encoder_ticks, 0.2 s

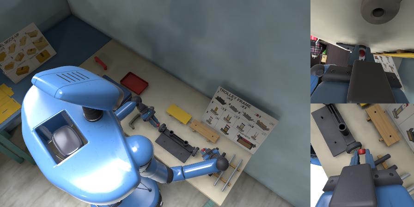R joints 32 14 94 43 -113 -99, 498 -309 101, 20 61 -77, 98 -17 12, 21. L joints 4 -9 103 51 -86 98, 412 62 31, 15 -77 -62, 98 19 0, 21. Torso joints 666. Base. Camera -81 -536 1593, 33 40 -85, 77 -64 -1
2407,2212,3116,2533,767,922,21,2088,1946,3218,2630,1064,3159,21,666,0,0,2048

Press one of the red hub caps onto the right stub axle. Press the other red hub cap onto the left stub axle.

2424,2222,3081,2517,767,785,0,2088,1946,3218,2630,1064,3158,0,666,0,0,2048
